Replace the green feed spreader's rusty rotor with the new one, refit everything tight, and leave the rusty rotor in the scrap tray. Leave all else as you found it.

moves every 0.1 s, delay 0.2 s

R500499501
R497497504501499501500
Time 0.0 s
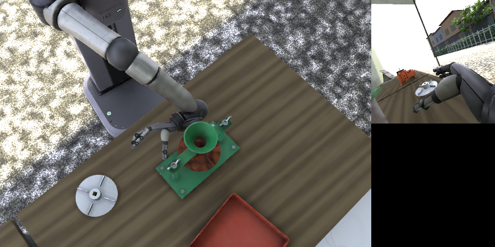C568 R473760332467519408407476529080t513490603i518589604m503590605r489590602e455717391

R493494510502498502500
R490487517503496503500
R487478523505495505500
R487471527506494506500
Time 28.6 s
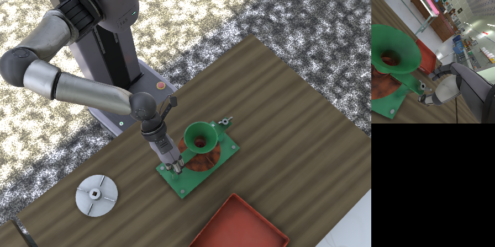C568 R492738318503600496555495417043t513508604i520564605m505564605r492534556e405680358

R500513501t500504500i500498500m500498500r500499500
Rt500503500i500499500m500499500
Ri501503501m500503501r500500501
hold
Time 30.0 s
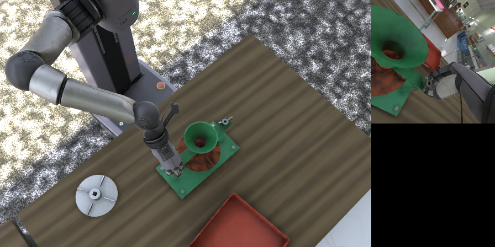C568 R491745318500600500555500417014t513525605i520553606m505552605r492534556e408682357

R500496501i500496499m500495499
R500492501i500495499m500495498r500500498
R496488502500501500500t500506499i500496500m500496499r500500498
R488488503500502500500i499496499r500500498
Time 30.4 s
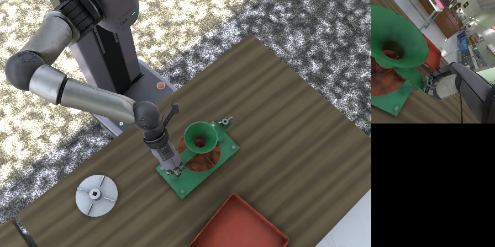C568 R491744318500600500555500417012t513528604i520553605m505551605r492534553e407682357

R474495505500504500500r500500498
R459508506500506500500i499497499r500500498e460518502
R452522508500508500500e454528502
R452534508500509500500t500507498r500501498
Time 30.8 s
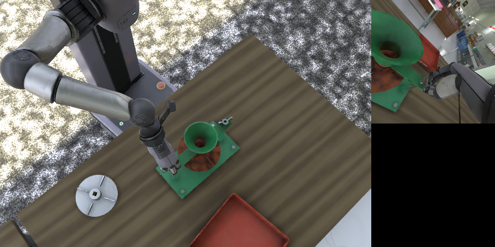C568 R488741318500600500553500415012t513527604i520552605m505551605r492534551e403682358

R457543509500509500500
R462549508500509500500
R466552508500509500500
R468554507500509501500r500501499e473549505
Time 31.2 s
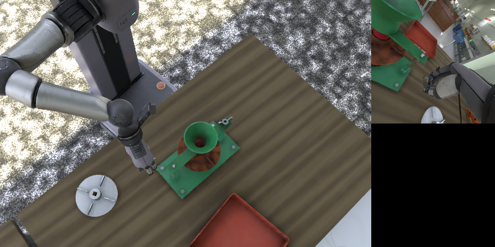C568 R471751320500600500545500410012t513527604i520553605m505551605r492535548e388693358

R472552506500508501500e479548505
R477549505500507500500e486536507
R485541503e495515503
R493531502500502500500e502498498
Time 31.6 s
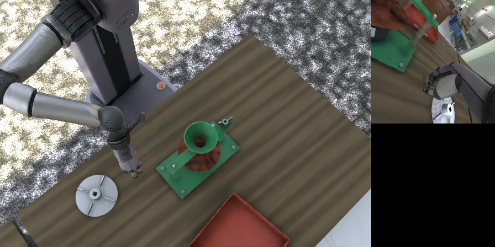C568 R460770322500600500535500406012t513527604i520553605m505551605r492536547e379709359

R498519501e506493496
R500510501
hold
R500500500
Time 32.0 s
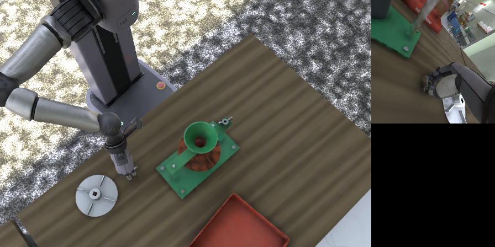C568 R456782323500600500532500405012t513527604i520553605m505551605r492536547e379711360

hold
hold
Rt500505499i500498500m500497499
Rt500502500i500499500m500499500
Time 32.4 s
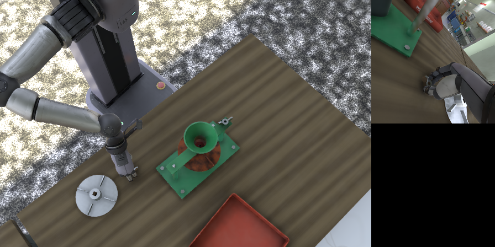C568 R456782323500600500532500405012t513527604i520553605m505551605r492536547e379711359

Rt500499500i500501500m500501500
Rt500498500i500502500m500502500
Rt500497500i500504500m500503500
Rt500496500i500505500m500504500
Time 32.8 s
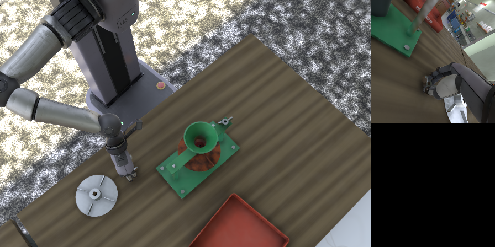C568 R456782323500600500531500405013t513526605i520553606m506551606r492536547e379711359

Rt500496500m500506500r500499504
Rt500497500m500504500
Rr500499505
Rr500499504
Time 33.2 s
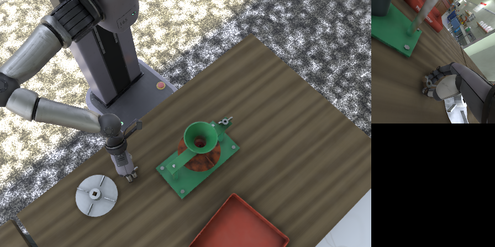C568 R456782323500600500531500405022t513522605i520558606m506556605r492535548e379711359

R501498501r500499504
R501490501
R502479503t500498500i500501500m500502500
R509468511
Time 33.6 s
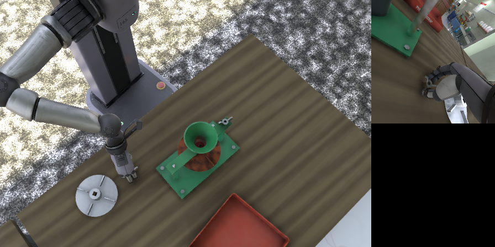C568 R456782323500600500531500405025t512521605i520559606m506558606r492534553e379711359

R517462521500501500500
R526459531
R532459537500502501500
R535459540500502501500
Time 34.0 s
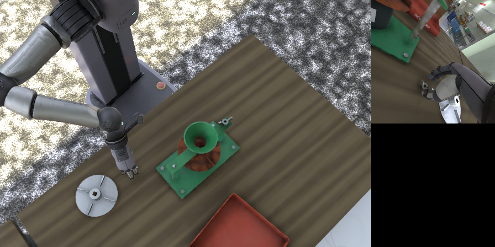C568 R458773325500600500531500405028t512519605i520560606m506560606r492534555e378711360

R535460542500502500500
R535460542500502500500
R535460542
R536460542501502500500
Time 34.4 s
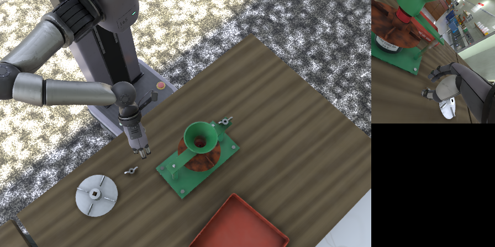C568 R469759338500600500529500404029t512519605i520560606m506560606r492534555e390693357

R536460542501502500500
R536460542e541466514
R537461540500502500500e541470516
R541463536500502500500
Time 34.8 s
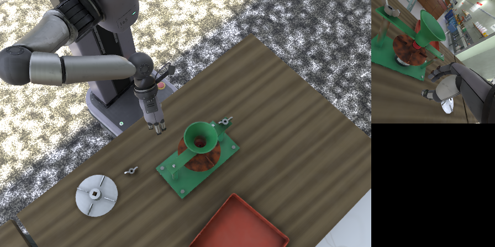C568 R481746352500600500527500404029t512519605i520560606m506560606r492534555e404678359

R547467530500502500500
R554476516500502500500
R559487501500502500500
R558499484500502500500
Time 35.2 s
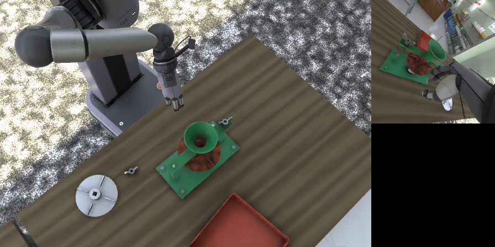C568 R495733365500600500524500403029t512519605i520560606m506560606r492534555e420668366

R556509472500502499500
R551515465500502499500
R547518464
R536522471
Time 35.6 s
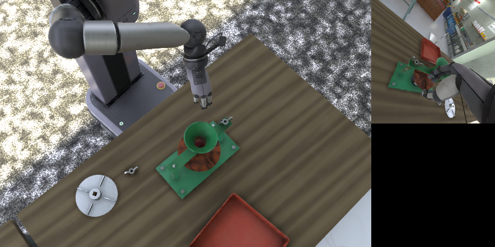C568 R515731362499600500521501402029t512519605i520560606m506560606r492534555e437668369

R524525480499501499500
R511526489
R504523495
R500515499
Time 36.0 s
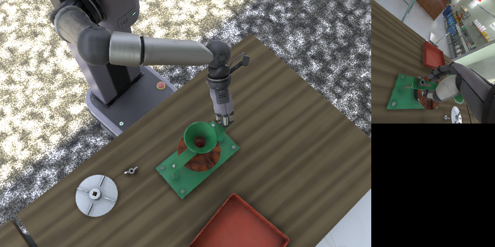C568 R528738352499600501520501402029t512519605i520560606m506560606r492534555e449676369

hold
hold
hold
hold
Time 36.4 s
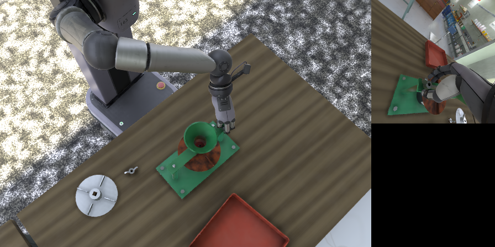C568 R529744350500600500519500402029t512519605i520560606m506560606r492534555e452679369

hold
Rt500505500i500495500m500495500
Rt500506500i500494500m500494500
Rt500506500i500494500m500494500
Rt500505500i500494500m500494500
Rt500505500i500495500m500495500
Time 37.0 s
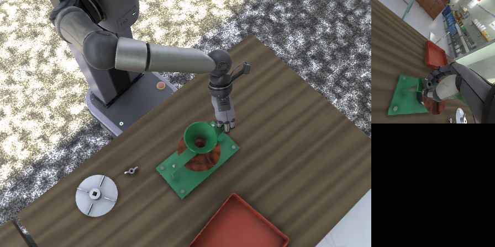C568 R529745350500600500519500402021t512522605i520556606m506557606r492534555e451679369

Rt500505499i499497499m500497499
Rt501509497i499496498m499496498r500500498
Rt501512496i499495498m499495497
R500498501r500500497
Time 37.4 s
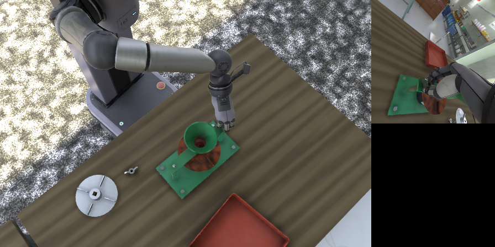C568 R529744350500600500519500402013t512526605i520551606m506552606r492534555e451679369

R500494501t501511497i499494499m500494498
R500489502i499493498m500495498r500500498
R498485509r500500498
R495485519
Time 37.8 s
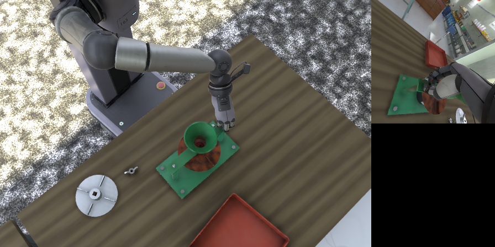C568 R529744350500600500519500402011t512528604i520551605m505551605r492534552e451679369

R489492534r500500498
R482502543
R472517540i498495498r500501498
R463530529
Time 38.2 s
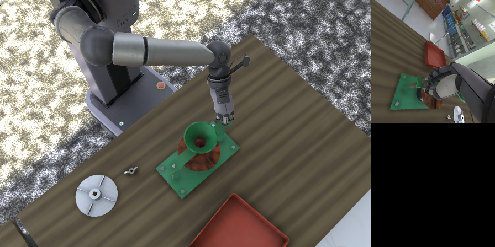C568 R528740355500600500519500402011t512527604i521550605m505551605r492534550e450675370

R458540515
R456544506
R456546501i499494498r500501499
R456547500
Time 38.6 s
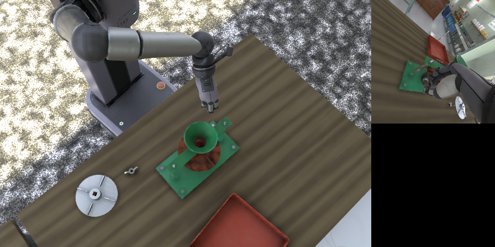C568 R517748366501600500519500402011t512527604i520551605m505551605r492535548e446673369

R456547499
R458546498
R465544498500500501500e495520485
R474540499
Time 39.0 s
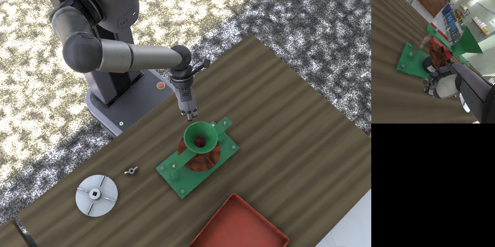C568 R502765366501600500520500402011t512527604i520551605m505551605r492536547e441676364

R485533500
R493524501
R498514501
R500506501
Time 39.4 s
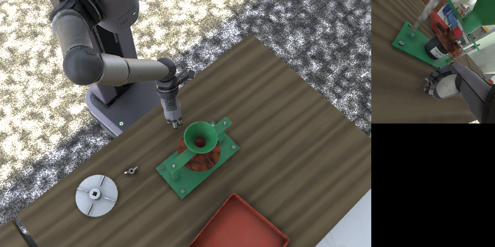C568 R492779365500600500519500402011t512527604i520551605m505551605r492536547e440683360

hold
hold
Rt500509498i500495499m500497499
Rt500503500i500498500m500499500
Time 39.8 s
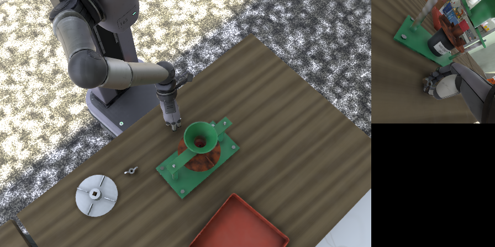C568 R491783365500600500520500402011t512527604i520551605m505551605r492536547e442685360

Rt500499500i500501500m500501500
Rt501498500i499502500m500502500
Rt501497500i499504500m500503500
Rt500496500i500505500m500504500
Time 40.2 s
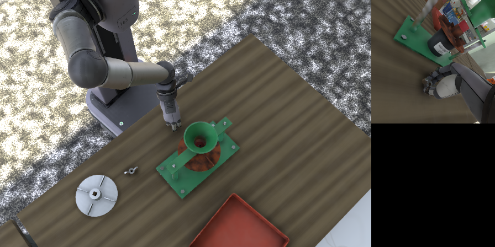C568 R491782365500600500520500402013t512526605i520551606m505552605r492536547e442685360

Rt500495500i500506500m500505500r500499504
hold
Ri500502500r500499505
Rr500499504
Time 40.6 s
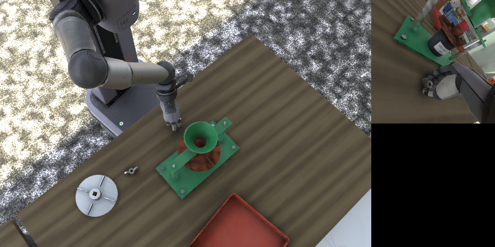C568 R491783365500600500520500402022t512522605i520557606m505556605r492535548e442685360

R500498501r500499504
R500489501
R500479500500501499500t501497500i500503500m500503500
R501472498498505495500t501489500i500511500m500511500
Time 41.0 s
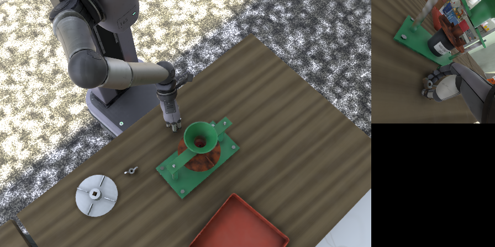C568 R491782365500600500520500402026t512520605i520559606m505559605r492534554e442685360

R502470495496510491500t500486500i500514500m500514500
R503473494495514487500
R504477492494516485500
R504480493494517485500
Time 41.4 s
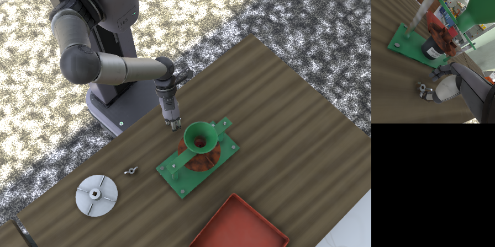C568 R491775364505600498515498401044t513511605i520568606m505568606r492533555e438681360

R504481492494517485500
R504481492493517484500
R504482492493517484500
R504482493493517484500
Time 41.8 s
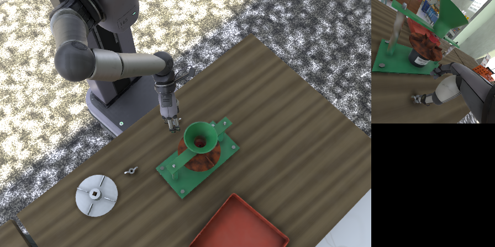C568 R493767361521597489494490401055t512506605i520573606m505573605r492533555e436679361

R504482493494517484500
R504482493494517485500
R504482492494517485500
R504482492493517485500e505502500
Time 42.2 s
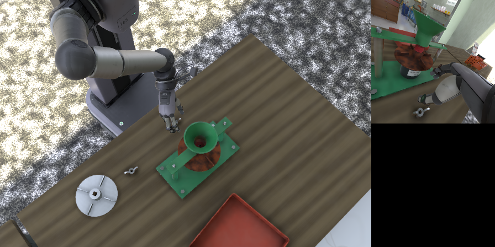C568 R495761358535590476472486405055t512506605i520573606m505573605r492533555e437678362

R504482493493517484500
R504482493493517484500
R505482493494517484500
R505482493494517484500
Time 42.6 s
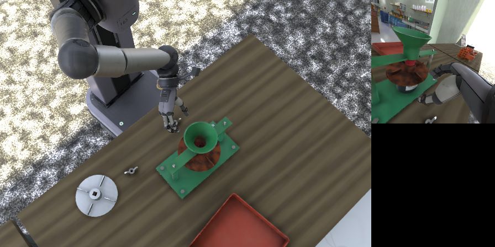C568 R497754354545581462451487414055t512506605i520573606m505573605r492533555e438678362

R505482493494517485500
R505483493494517485500
R505484494494515486500e511497507
R504487495495513488500e510493509
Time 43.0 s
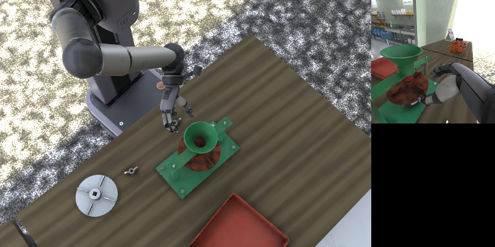C568 R498748351550568447432492427055t512506605i520573606m505573605r492533555e441679363

R503490496496509492500e509492510
R502493498498506495500
hold
hold
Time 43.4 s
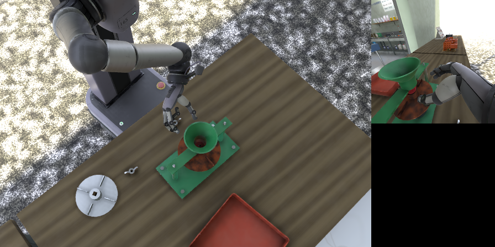C568 R500743349550558436421498438055t512505605i520573606m505573605r492533555e444677365

hold
hold
R505501496
R509502489
R515504481
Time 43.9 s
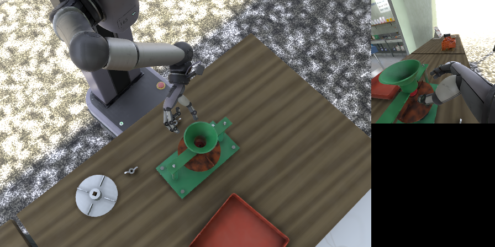C568 R500742348549556433419500441055t512505605i520573606m505573605r492533555e445676366

R519505476
R519504476
R517502479499499500500
R513500483
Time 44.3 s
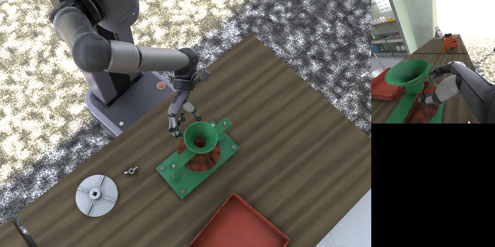C568 R504744342549556433419500441055t512505605i520573606m505573605r492533555e446678366

R510499487
hold
R503499497
hold
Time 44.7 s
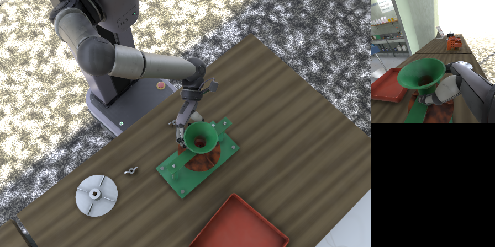C568 R509744335549556433420500441055t512505605i520573606m505573605r492533555e448680365

Rt501502500i500499500m500498500
Rt501507500i500497500m500496500r500501498
Rt501511499i500495500m500494499r500500497
Rt501518497i500491499m500490498
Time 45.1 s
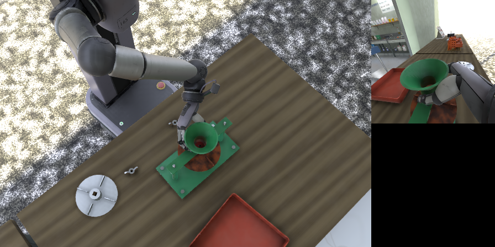C568 R510744334549556433420500441053t513506605i520573606m505572605r492533555e448681365

Rt501522496i499488499m500489498r500500498
R500497501m500491498r500500498
R499493501t501524494i499486498m500486497r500500498
R500488502m500486497r500500498
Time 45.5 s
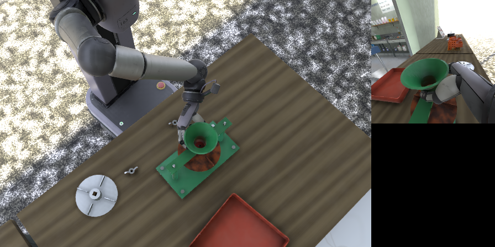C568 R510744334549556433420500440039t513515604i520567605m505566605r492534552e448681365

R500483502t502525493m500486497r500500498
R495480498500499500500r500501498
R486480492500496500500
R473483481500492500500
